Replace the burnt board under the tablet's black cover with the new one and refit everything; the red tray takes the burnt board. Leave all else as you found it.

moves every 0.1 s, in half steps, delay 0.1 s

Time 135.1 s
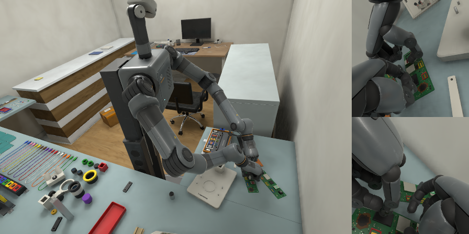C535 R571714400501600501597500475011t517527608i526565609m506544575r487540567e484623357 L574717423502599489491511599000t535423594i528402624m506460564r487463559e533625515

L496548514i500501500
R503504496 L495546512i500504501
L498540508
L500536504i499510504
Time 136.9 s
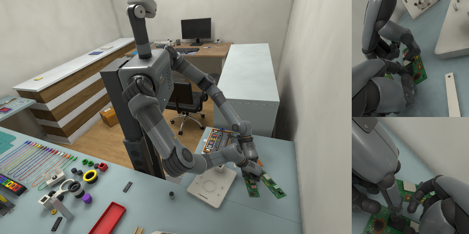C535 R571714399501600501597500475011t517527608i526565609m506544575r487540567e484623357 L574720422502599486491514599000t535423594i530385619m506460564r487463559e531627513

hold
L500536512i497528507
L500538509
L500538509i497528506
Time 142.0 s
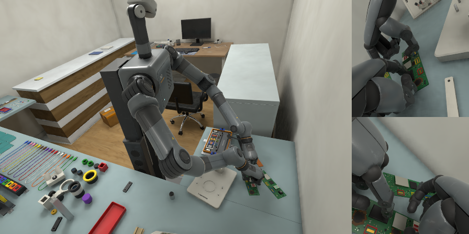C535 R570714394501600501597500475011t517527608i526565609m506544575r487540567e482621355 L573720420502599486489514598000t535423594i530385618m506460564r487463559e531627512

Li498519506
Li498519506
R505504497 Li498520506
R507506496
hold
L499534510i498520507
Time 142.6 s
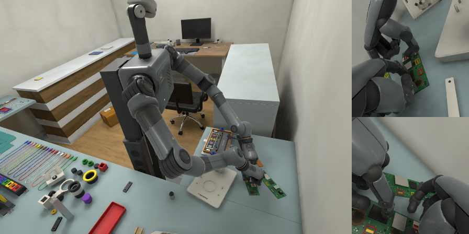C535 R571714394501600501597500475011t517527608i526565609m506544575r487540567e482621355 L573720420502599486490514598000t535423594i530387619m506460564r487463559e531627512

Li498521507
hold
R504504500 Li498524507
R506504503
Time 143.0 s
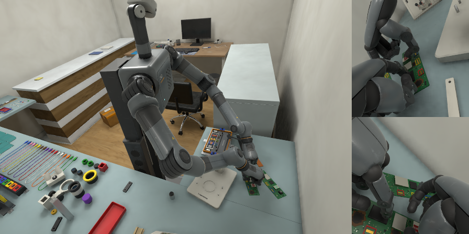C535 R571714394501600501597500475011t517527608i526565609m506544575r487540567e482621355 L573720420502599486490514598000t535423594i530387619m506460564r487463559e531627512

R506504506500498500500
R505504509500496500500 Li498524506
R505504509500496500500
hold
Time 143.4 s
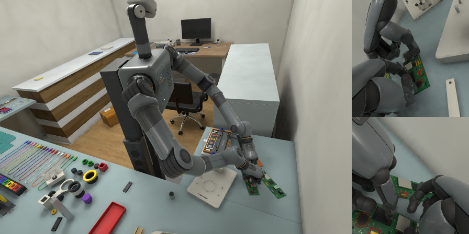C535 R571714396501600501597499477011t517527608i526565609m506544575r487540567e482622356 L573720420502599485489515598000t535423594i530388620m506460564r487463559e531627512

Li498524506
Li497525506
hold
R504504498
R504508498
R504514498 Li497526506
R504516498
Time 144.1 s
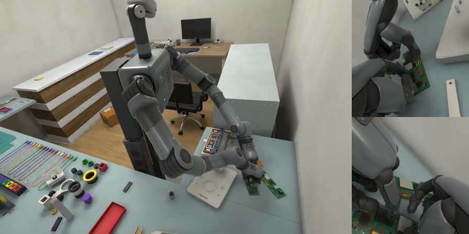C535 R571715396501600500597499477011t517527608i526565609m506544575r487540567e483622356 L573720420502599485489515598000t535423594i530389620m506460564r487463559e531627512

R504514498
R504512498
R504510500 Li497526505
R504508498
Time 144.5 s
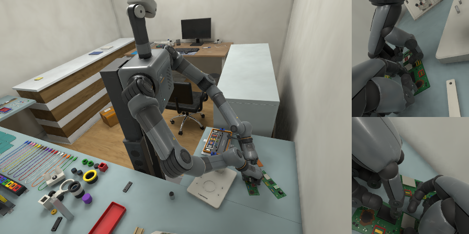C535 R571717396501600501597499477011t517527608i526565609m506544575r487540567e482624357 L573720420502599485489515598000t535423594i530389620m506460564r487463559e531627512

Li497526505
hold
Rt501503500i500496500 Li497526505
Rt500505500i499495500
Ri499495500
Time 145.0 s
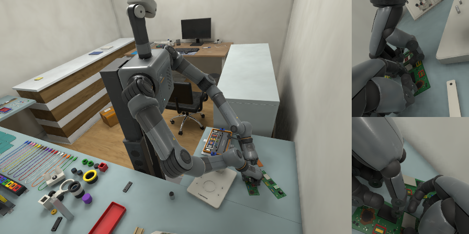C535 R571718396501600501597499477010t517528608i526565609m506544575r487540567e482624358 L573720419502599485489515598000t535423594i530390620m506460564r487463559e531627512

Rt500499500
Rt501502498i500496497m500500499r500500499 Li497526506
Rm500500498r500500498
Rt501505498i500495497m500500497r500500497
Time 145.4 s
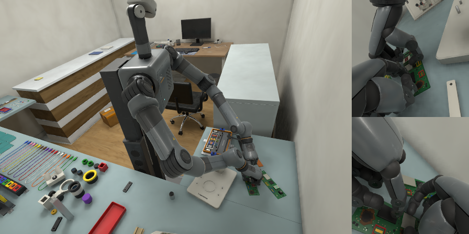C535 R571717396501600501597499477008t517528608i525561610m506544574r487540566e482624358 L573720419502599485489515598000t535423594i530390620m506460564r487463559e531627511

Rm500500497r500500497
Rt501506498i500494498m500500497r500500497
Rm500500497r500500497
Rt501507498i499493497m500500497
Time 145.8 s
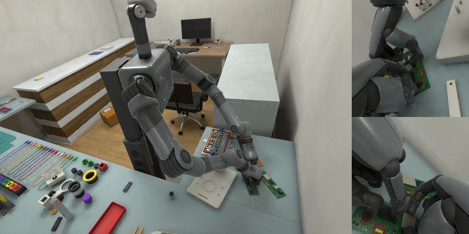C535 R571718396501600501597499477008t517529607i525562609m506544571r487541563e482624358 L573720419502599485489515598000t535423594i530390620m506460564r487463559e531627512

hold
Rt501509497i499492496m500500498r500501498
hold
Rt501510496i499490495m500501498r500501498
hold
Rt502511495i499489494m500501498r500501498
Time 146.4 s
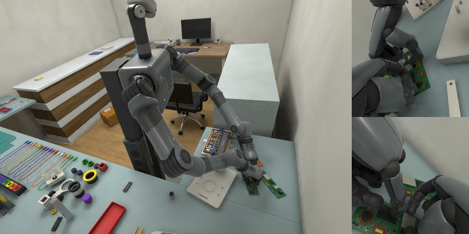C535 R571717396501600501597499477008t517529608i525562609m506544567r487542559e482624358 L573720419502599485489515598000t535423594i530390620m506460564r487463559e531627512

hold
Li497527505
Rm500500498r500500499
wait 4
R504498500
R504492500
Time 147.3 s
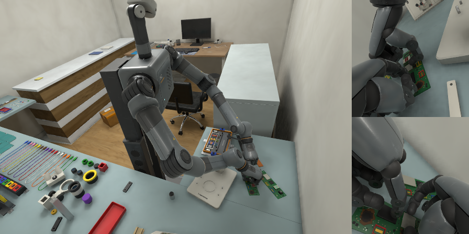C535 R571717396501600501597499477008t517529608i525562609m506545563r486542557e482624358 L573720419502599485489515598000t535423594i529390621m506460564r487463559e531627512

R504486500
R504484500t502513495i499487493e503486489
R504492498 Li497526506
hold
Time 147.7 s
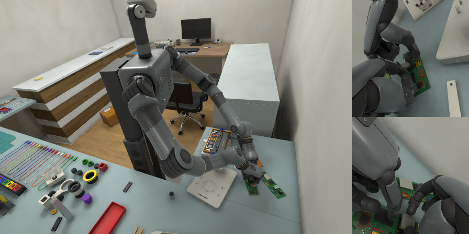C535 R571714396501600501597499477008t517529608i525562610m506545563r486542557e483622356 L573720419502599485489515598000t535423594i529390621m506460564r487463559e531627512

R504504498501500502500 Li497526506
hold
Li497526505
R506502499 L499538514
R510496497502496499500 L501530511
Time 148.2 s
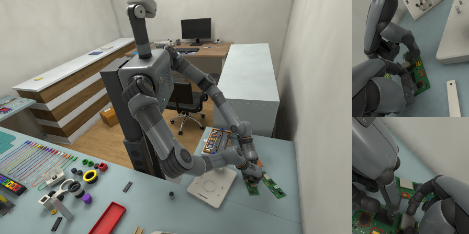C535 R571714396501600501597500477008t516529608i525561610m506545563r486542557e483622356 L573720419502599485489515598000t535423594i530390621m506460564r487463559e531627512

R519490497502492499500 L499522507
R539488492502486499500 L501512506i498524505
R559492488502478499500 L500502509514500501500
R578498484504472498500 L502492517513498502500i498520503
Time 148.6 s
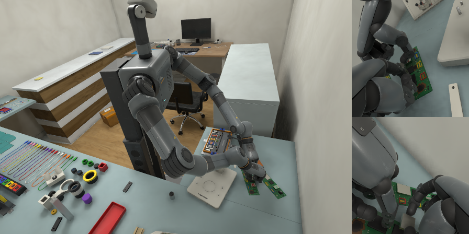C535 R575712395501600502599499483008t516529608i525561610m506545563r486542557e485620355 L573718418501599487490513599000t535423594i529397623m506460564r487463559e532626512

R584502483506470499500e559476529 L505478522508496502500e516480525
R574506484505472497500e559480536 L516460532506492506500i499507501
R557510487503478496500 L525442541501488511500i501493499
R528516493501488497500 L530432550500488512500i502484497
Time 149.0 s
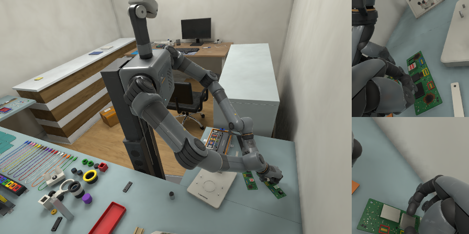C535 R592713392502600506600498505008t516529608i525561610m506545563r486542557e496616361 L574713423499600491486509599000t535424595i527413626m506460564r487463559e535622518

R511516499501494497500 L531422556499490510500i502484497
R500512500 L532416558498492508500i501488497
R499504498500500500500 L529414557497494506500i501490497
L526416556
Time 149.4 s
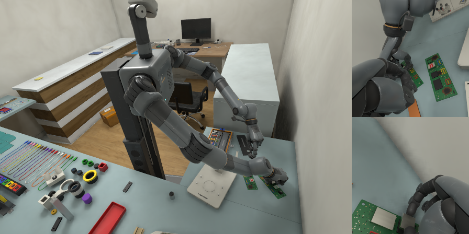C535 R596716391503600507599496511008t516529608i525561610m506545563r486542557e500617366 L581696435493599489477509597000t535423594i529397623m506460564r487463559e538614532

L523416558498498501500
R498502501 L521414559499500498500e494448560
L518412558500502496500e495446553
L514412559500502496500e490448551
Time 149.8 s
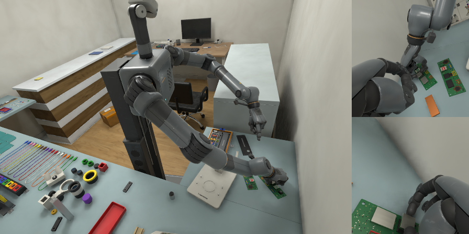C535 R596716391503600507599496511008t516529608i525561610m506545563r486542557e500617366 L587677447493599487475510596000t535423594i529390621m506460564r487463559e537604546

L510414559502502495500e484450550
L507414558504504491500e478446551
L504416557506504490500
L502424549506504490500
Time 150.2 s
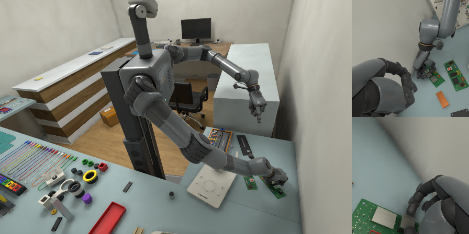C535 R596716391503600507599496511008t516529608i525561610m506545563r486542557e500617366 L590658460498599489478511597000t535423594i530390621m506460564r487463559e534592558

L499438539506504490500
R500500500 L499454530505502493500
L498468522503502496500
L500484512
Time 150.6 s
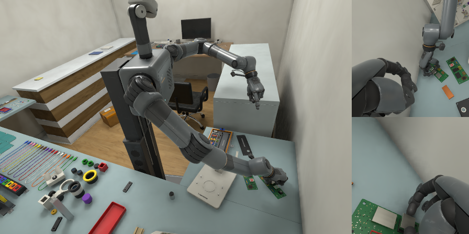C535 R596716391503600507599496511008t516529608i525561610m506545563r486542557e500617366 L590643470506600492481509598000t535423594i530390621m506460564r487463559e529584565

Rt503514494 L499494503502500499500
hold
hold
hold
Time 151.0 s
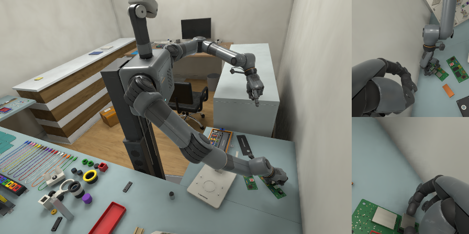C535 R596716391503600507599496511008t517529608i525561610m506545563r486542557e500617366 L590641471507600493481508598000t535423594i530390621m506460564r487463559e528582566

hold
R498498501
R496498502
hold
L500500500
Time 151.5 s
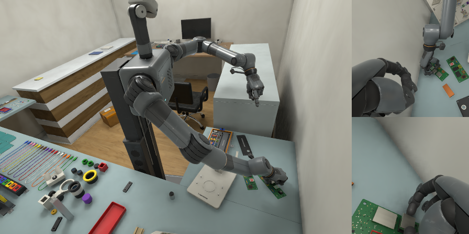C535 R595716391503600507599496511008t517529608i525561610m506545563r486542557e500617366 L590641471507600493481508598000t535423594i530390621m506460564r487463559e528582566

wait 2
R497502499499498503500
hold
R497502499499498503500
R497506499
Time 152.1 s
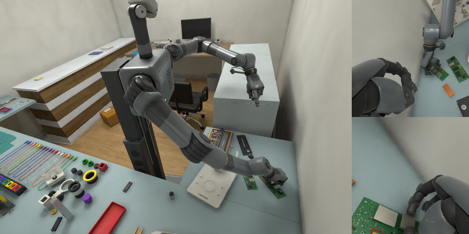C535 R595716391502600506599497512008t517529608i525561610m506545563r486542557e501616366 L590641471507600493481508598000t535423594i530390621m506460564r487463559e528582566

hold
hold
L500500500
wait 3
R500502500
R500504500
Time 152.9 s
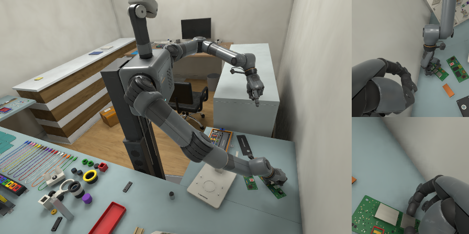C535 R595717391501600506599498513008t517529608i525561610m506545563r486542557e501616366 L590641471507600493481508598000t535423594i530390621m506460564r487463559e528582566

R500506500
R500508500
R500512500
R500516500500500500500
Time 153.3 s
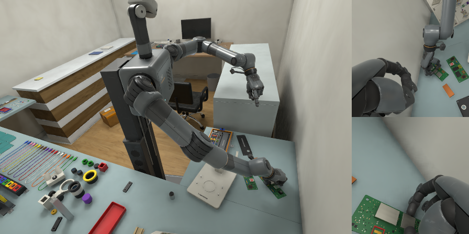C535 R595717391501600506599498513008t517529608i525561610m506545563r486542557e501616367 L590641471507600493481508598000t535423594i530390621m506460564r487463559e528582566

R497518499
R497516499
hold
hold
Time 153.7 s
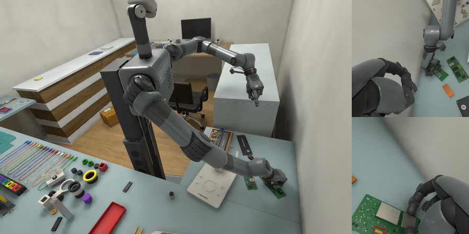C535 R595718391502600506599498513008t516529607i525561609m506545563r486542557e501617368 L590641471507600493481508598000t535423594i530390621m506460564r487463559e528582566

R497508499
R497500499
R499480498
R498460501
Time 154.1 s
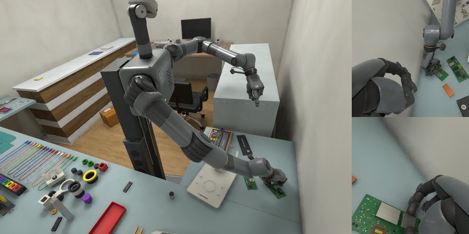C535 R595717391501600506599498513008t516529608i525561610m506545563r486542557e501617367 L590641471507600493481508598000t535423594i530390621m506460564r487463559e528582566

R492448511500506500500
R484448525500512500500
R473458547498516501500
R464470563498518501500e482502485
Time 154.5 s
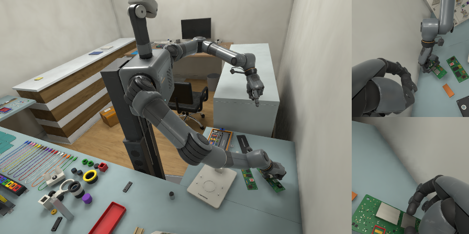C535 R593707395502600506600498507008t516529608i525561610m506545563r486542557e499611360 L590641471507600493481508598000t535423594i530390621m506460564r487463559e528582566

R457482576498520501500t504513494e487512498
R455488580498522501500e490522508
R452498583498522501500e494530517
R452500583498520501500e500532525
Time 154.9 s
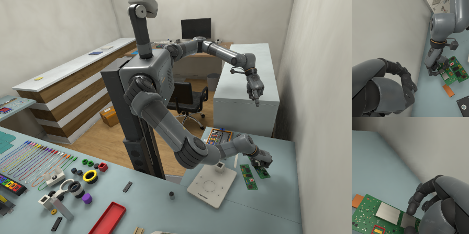C535 R583703411501600504600499491008t517529608i525561610m506545563r486542557e495614359 L590641471507600493481508598000t535423594i530390621m506460564r487463559e528582566

R452500583499520503500e503532530
R454500582499520503500e504534537
R453500581498522501500e505536545
R451500582498522501500e505534550
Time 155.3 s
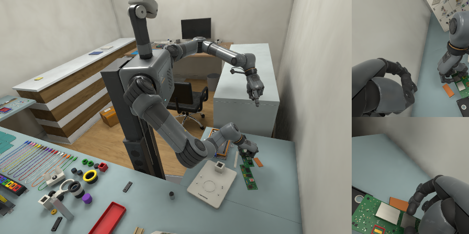C535 R573703429501600503597500475008t517529608i525561610m506545563r486542557e496622366 L590641471507600493481508598000t535423594i530390621m506460564r487463559e528582566

R452500583498520501500e506536556
R452500583498520501500e506536561
R451502582498520501500e503534567
R453500581498520501500e500532571
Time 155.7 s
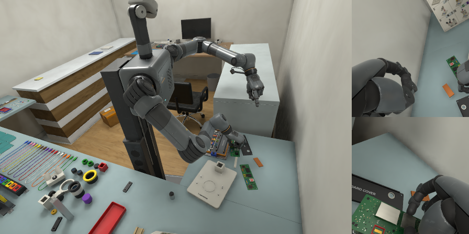C535 R562703447501600502592500460008t517529608i525561610m506545563r486542557e497629377 L590641471507600493481508598000t535423594i530390621m506460564r487463559e528582566

R456502577498520501500e498528574
R459508571498520501500e497524573
R469518556498516501500
R479528537498512501500
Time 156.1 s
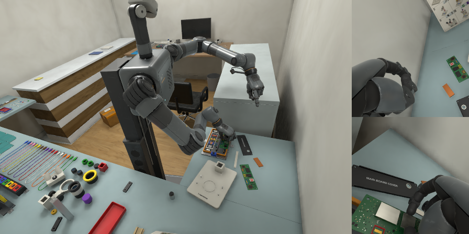C535 R553704464500600501584500446008t517529608i525561610m506545563r486542557e496636393 L590641471507600493481508598000t535423594i530390621m506460564r487463559e528582566

R489528517
R497520504500502500500
R499512498
R499504498
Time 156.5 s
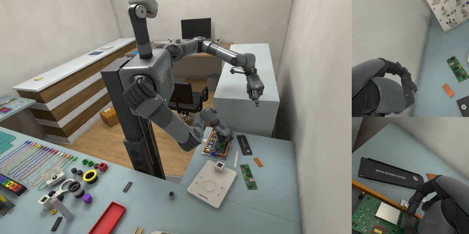C535 R551710467500600500582500443008t517529608i525561610m506545563r486542557e495638401 L590641471507600493481508598000t535423594i530390621m506460564r487463559e528582566

hold
hold
hold
R501502497505500497500
R501506497509498495500
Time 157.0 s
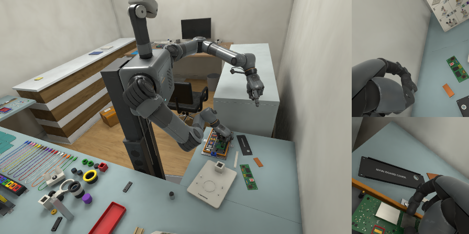C535 R551710467500600501582500443008t517529608i525561610m506545563r486542557e495638401 L590641471507600493481508598000t535423594i530390621m506460564r487463559e528582566

R501508497509498495500
R501508497509498495500
hold
hold
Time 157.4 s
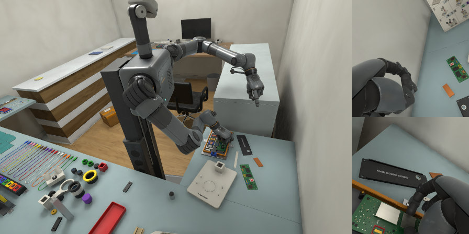C535 R552712466504600507583501444008t517529608i525561610m506545563r486542557e493639398 L590641471507600493481508598000t535423594i530390621m506460564r487463559e528582566

hold
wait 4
R500502500499500498500
R501504502498500496500
R500506500497500495500
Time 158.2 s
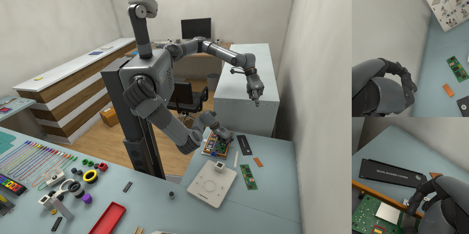C535 R552712466504600507583501444008t517529608i525561610m506545563r486542557e493639397 L590641471507600493481508598000t535423594i530390621m506460564r487463559e528582566

R500506500
R498504501501500497500
hold
R500500500500500500500
